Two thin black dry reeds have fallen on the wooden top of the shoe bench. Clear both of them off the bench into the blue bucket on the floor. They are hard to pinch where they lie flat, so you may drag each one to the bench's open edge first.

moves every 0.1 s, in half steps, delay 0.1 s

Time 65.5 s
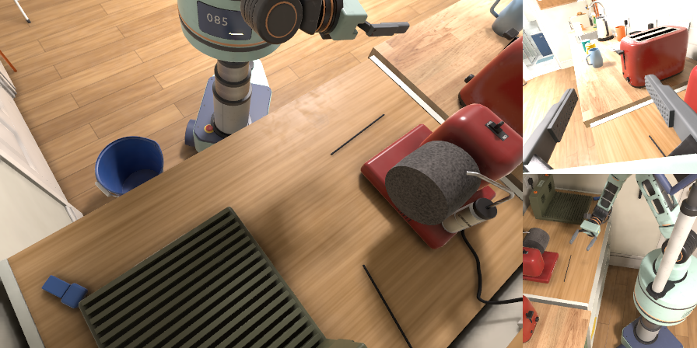C563 R571587380593514535535500406080e506493398

hold
R500506493498498504500
R499518481494494509500
R498532462490488517500
R498548445486484522500
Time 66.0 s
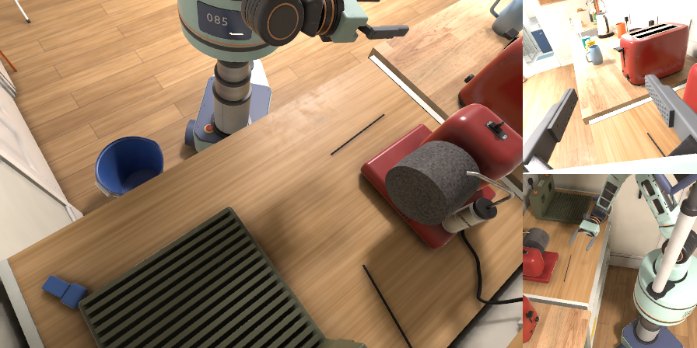C563 R571589377591519537538499407080e507494397

R499556435485480528500
R498560431482478530500
R497562429481478533500
R496562427480478531500
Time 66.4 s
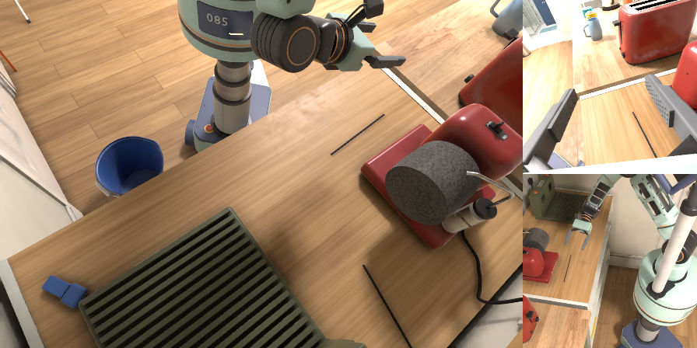C563 R571600365580539546550498414080e511499393

R494562426482478530500
R494562426482478530500
R493556431482480530500
R494550439482482527500
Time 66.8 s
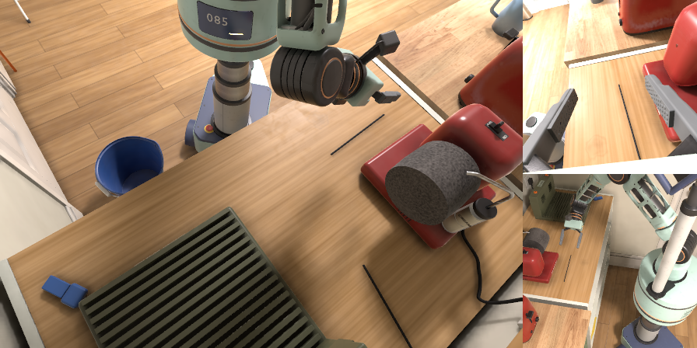C563 R570609354568554550560498420080e518507387

R494540450486486522500
R496532459490490517500
R498522472494494512500
hold
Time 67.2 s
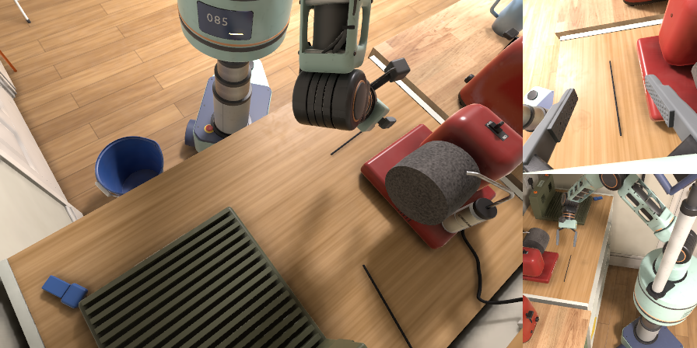C563 R569615346557565550566500425080e522512385

hold
hold
R498502501500500500460
R496518501500500500460
R493540500500500500460e507524485
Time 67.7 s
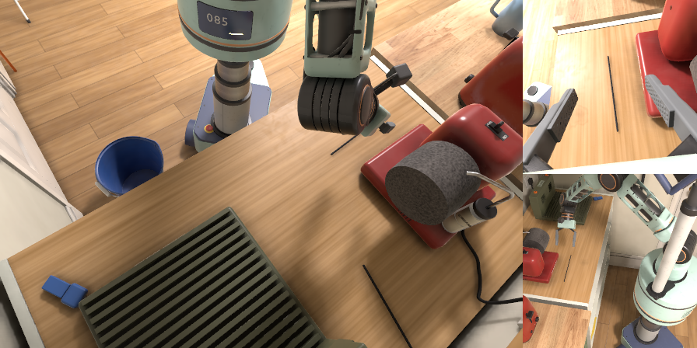C563 R569616346557566550566500425080e522513384

R490568500500502500500
R488590501500502500460
R488602501500502500462
R490606502500502500500
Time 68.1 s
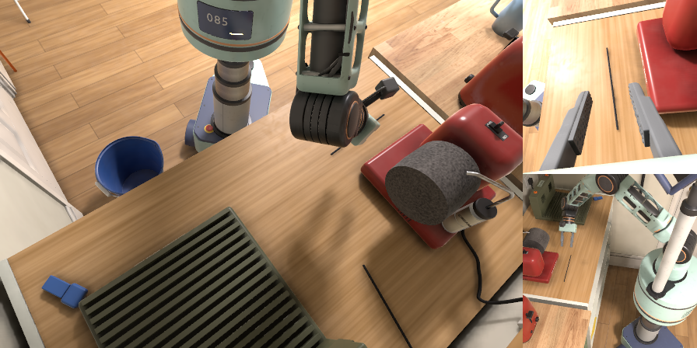C563 R568627346557566550566500425032e523520380

R493598500
R494586502
R496568501
R498552501
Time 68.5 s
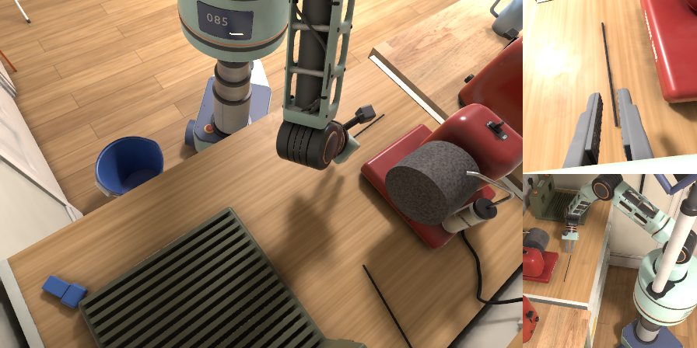C563 R566643346557565549565500424016e523531375

R500530500
R500514500
hold
hold
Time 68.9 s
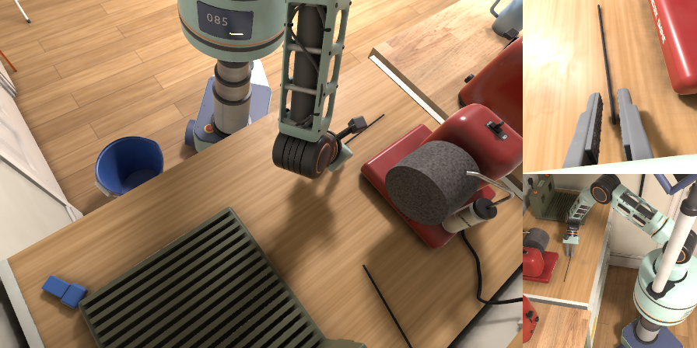C563 R566648346557566549565500424016e523534373

hold
R501502502
R501504502
R500508500500502500500
R500512500
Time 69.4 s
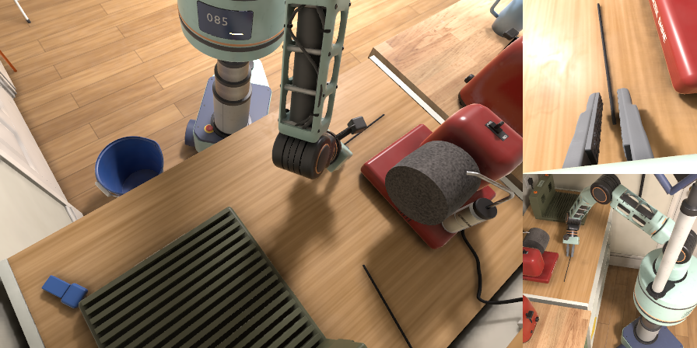C563 R566649346557566549565500424016e523534373

R500514500
R500514500
R502514499
R500514500
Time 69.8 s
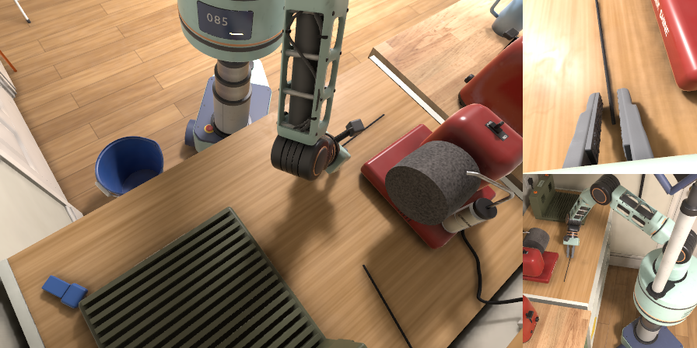C563 R566651346558566549564500423016e523536373

R500514500
R500500500
hold
hold
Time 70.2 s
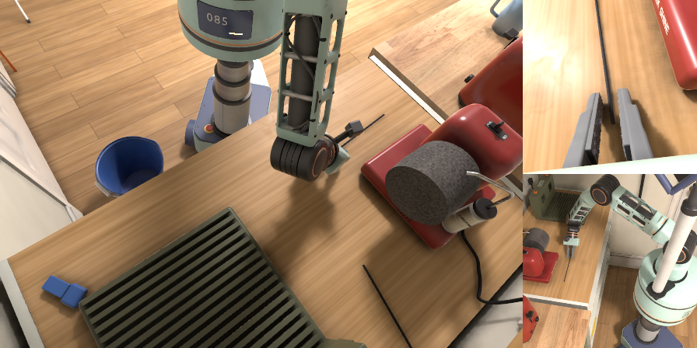C563 R566651346558566549564500423016e523536372

hold
hold
hold
R500502500
R500504500500500500484
R500506500
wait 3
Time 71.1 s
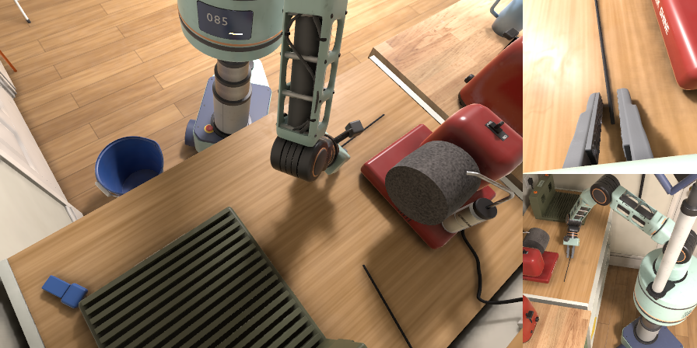C563 R566651346558565549564500423012e523536372

hold
R500498500
R500486500
R500472500
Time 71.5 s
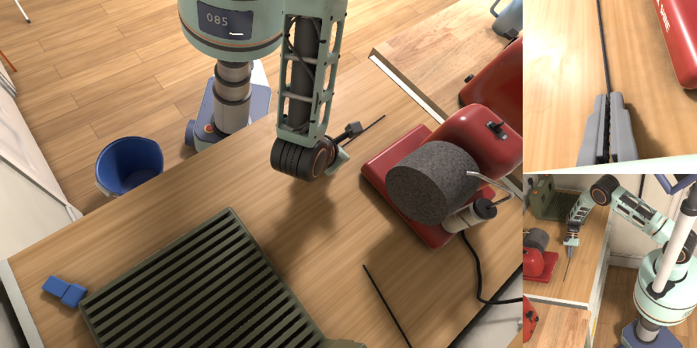C563 R566652346558566549564500423002e523536372

R500448500
R500434500
R500430500
R500438503
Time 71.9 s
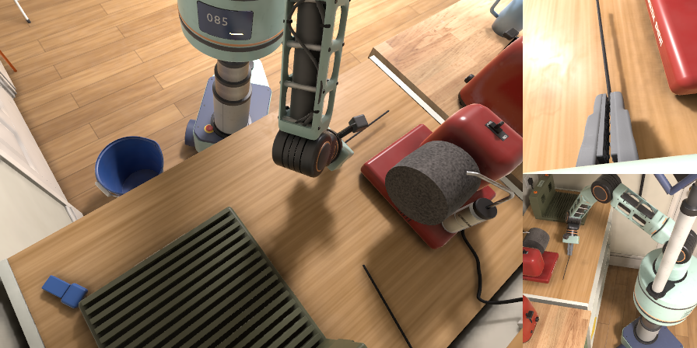C563 R566644346558566548564500423002e522529375

R500458503
hold
R500492500
hold
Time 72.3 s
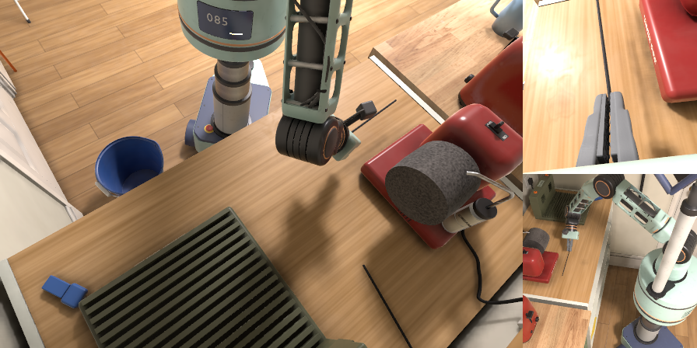C563 R566637346558566549564500423002e522525377

hold
R478500510
R452498522500502500500
R421498533500514500500
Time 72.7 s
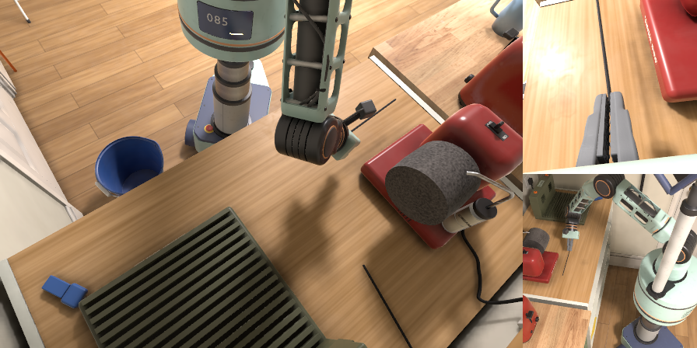C563 R564637347558566548564500423002e520524377

R399496541501528502500e444452515
R389496544501540502500
R386496546502546503500
R386498543502548503500
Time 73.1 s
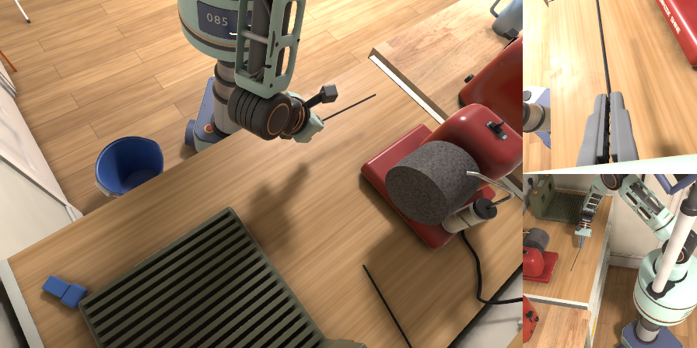C563 R546636354566566537548501412002e510515380

R386498543502548503500
R386498543502548503500
R385498544502548503500e425466526
R382498544502548503500e427470524
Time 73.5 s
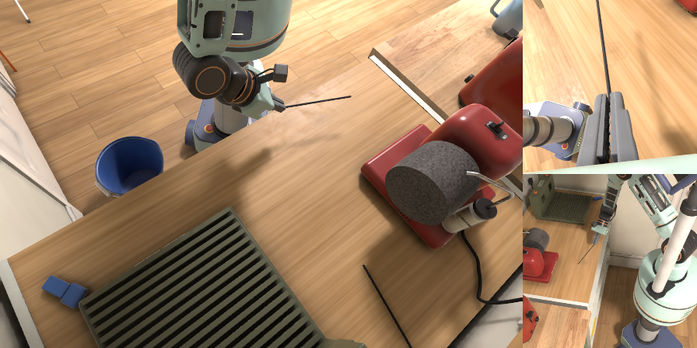C563 R527636361572567518522503402002e496509383

R383498543502548503500e425474526
R382496541502548503500e423478527
R381496542501550502500e423482530
R379498543501550502500
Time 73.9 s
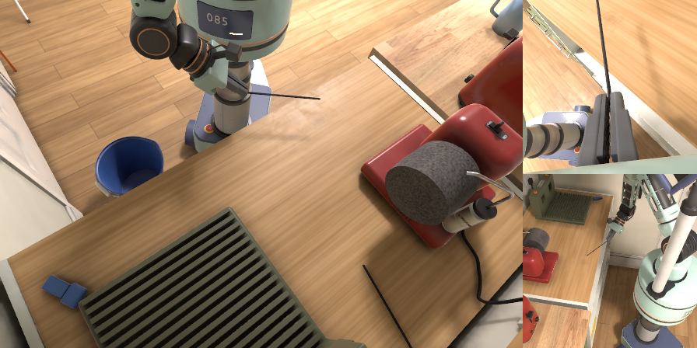C563 R508636367573568498494504400002e484505388

R379498543502550503500
R379500543502548503500
R379504543502548503500
R380514545502548503500
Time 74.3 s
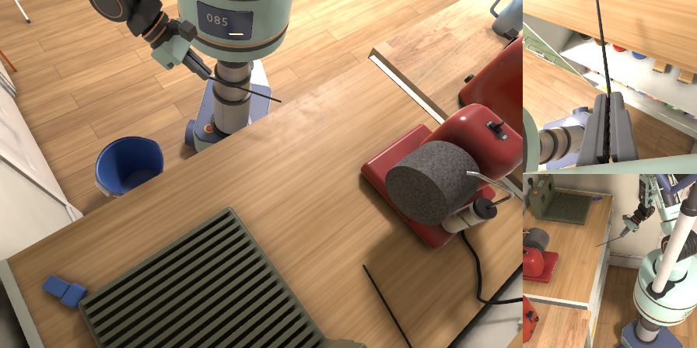C563 R487636374569569478466504406002e471503393

R380522545502548503500
R383534545502548503500
R385544544502548503500e414544509
R389556544502550503500e411558506
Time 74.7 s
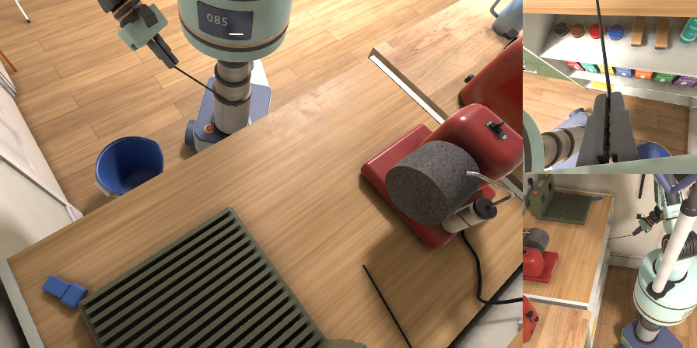C563 R468640381560570461442505419002e456507396

R393566543502550503500
R402578542501550504500
R407586541501550504500
R413596539502550503500
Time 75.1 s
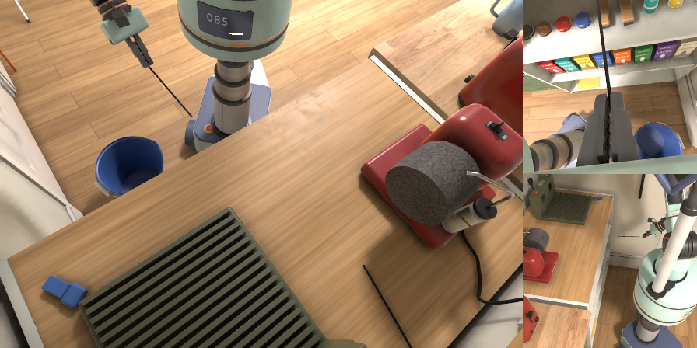C563 R451653388545572447421504439002e441520397

R419600537502548503500
R423604537502548503500
R425606536502548503500e426612523
R428606536502550503500e434614524
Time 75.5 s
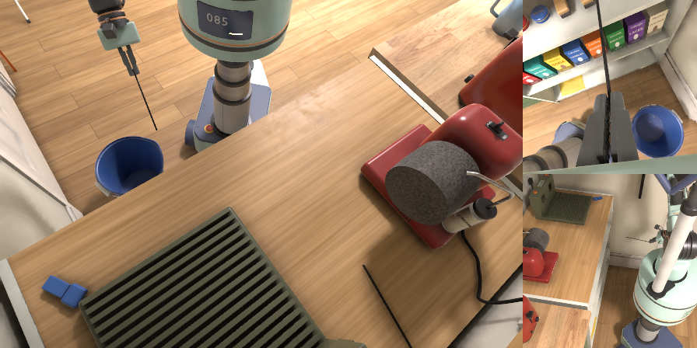C563 R436672394526573436406504466002e427537400

R426606537501550504500
R426606537501550504500
R424606538501550504500
R425608540502550503500
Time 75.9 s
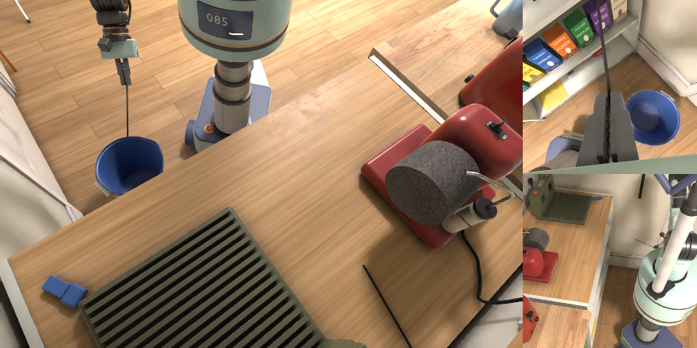C563 R425687399508573432400502490002e416556405

R427608542504548502500
R428608543505544504500
R426610544507538503500
R430614547513526501500
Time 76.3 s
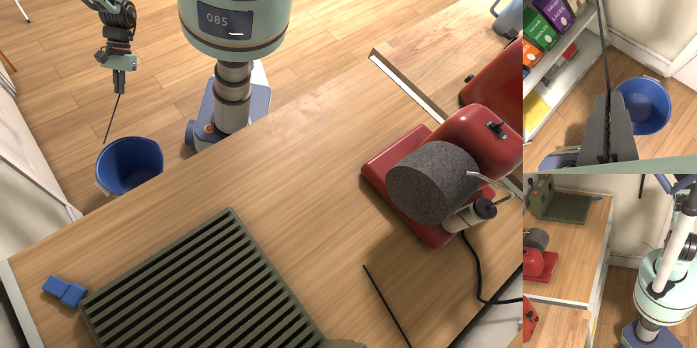C563 R412706406490575434401501516002e410572413

R433616547518514497500e496586522
R438608544519506496500
R446594538515502497500
R456574531
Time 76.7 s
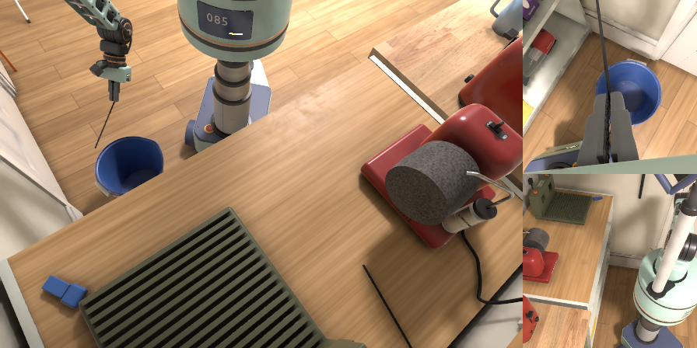C563 R402724413487581442403501522002e409586417

R467554523504500499500
R480532514503500500500
hold
hold
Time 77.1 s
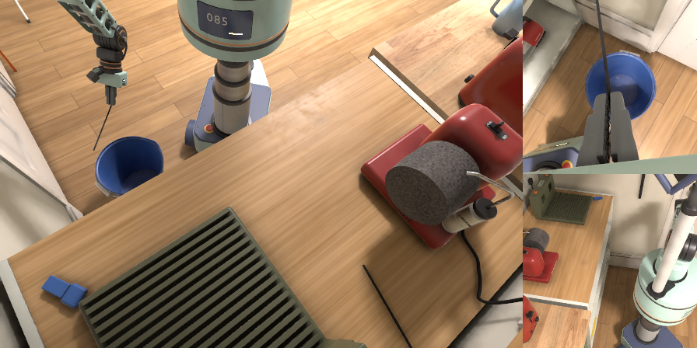C563 R397731416487582444403500522002e409592420

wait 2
R500502500
R500508500e500508497
R500518500e500520497
R500530500e500532497
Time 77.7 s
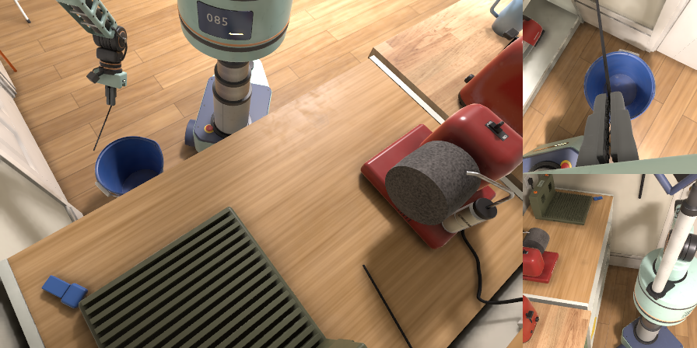C563 R397732416487582444403500522002e409594420

R500542500e502542499
R500554500e501552502
R500564500e502562503
R500558500e501558502
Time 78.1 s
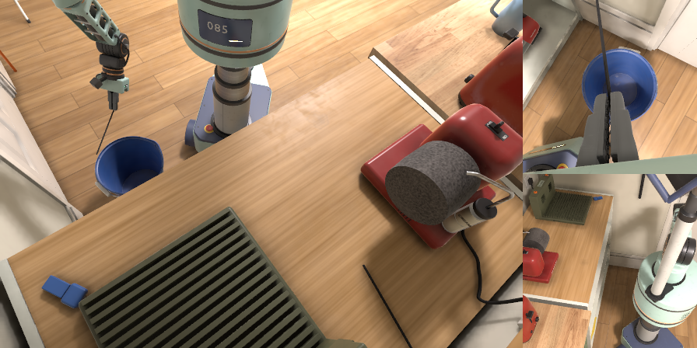C563 R397741416487582444403500522002e410602420

R500552500e500552500
R500552500e500552500
R500552500e500552500
R500550500e500550500
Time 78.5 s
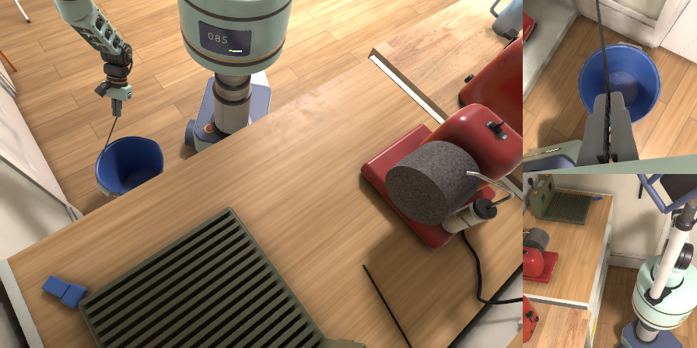C563 R397750416487582444403500522002e410611420

R500548500e500548500
R500546500e500546500
R500548500e500548500
R500548500e500548500
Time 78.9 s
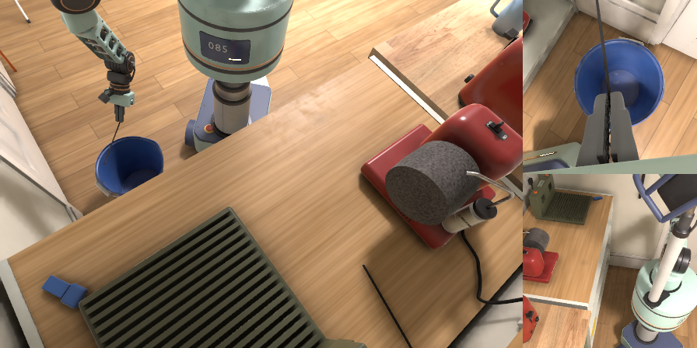C563 R397759416487582444403500522002e410619420

R501550502e500550500
R500548500e500548500
R500548500e500548500
R500548500e500548500
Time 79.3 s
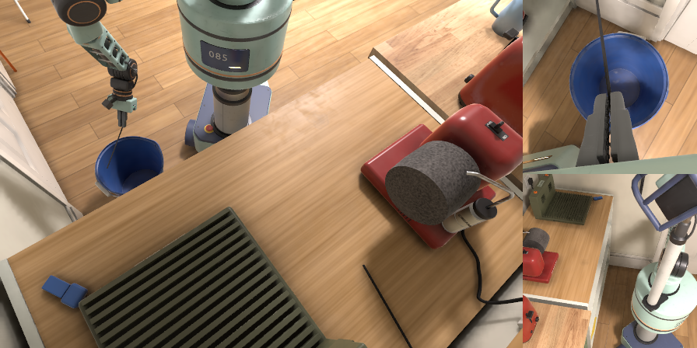C563 R397766416487582444403500522002e410627420

R500548500e500548500
R501546502e499548498
R500550500e500550500
R500550500e500550500
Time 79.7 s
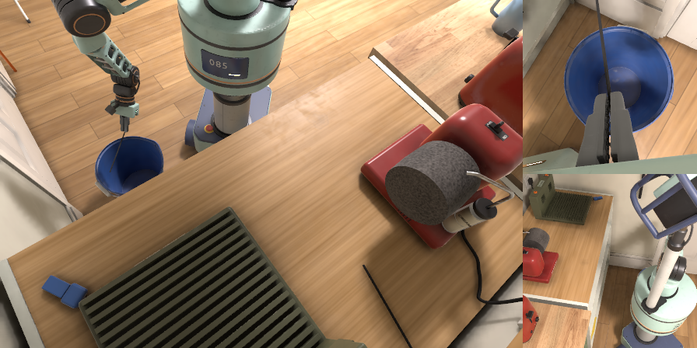C563 R398774416487582444403500522002e410635420

R500550500e500550500
R500550500e500550500
R500550500e500550500
R500548500e499548498
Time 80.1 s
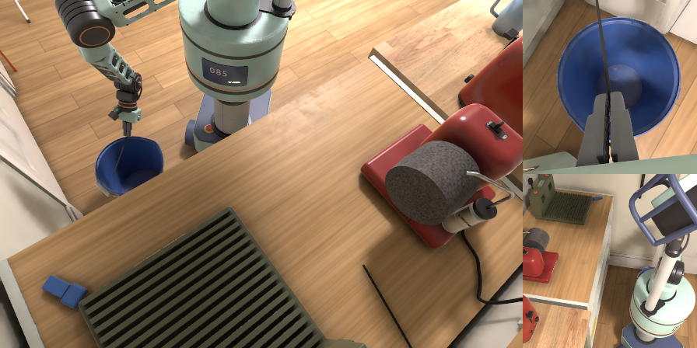C563 R397783416487582444403500522002e410644420

R500548500e499548498
R500546500e498546497
R500540500e498540497
R500530500e499530498
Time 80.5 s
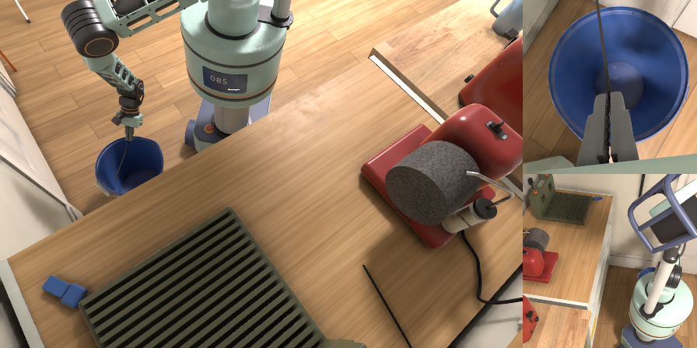C563 R397790416487582444403500522002e409651420

Re500518497
hold
hold
hold
